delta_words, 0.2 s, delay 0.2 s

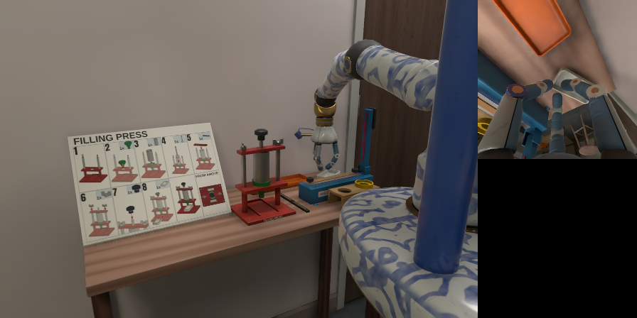R 296 357 1150, 1 100 -1, 64 0 77, 16, tips 0 -16 146, 14 8 146, -14 8 145. Base. Camera 1137, -1 27 96, 100 3 0

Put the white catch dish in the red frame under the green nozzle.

R right 2 down 10 away 2 tipaway 0 close 8t500505499i494497498m505497499 B500500500
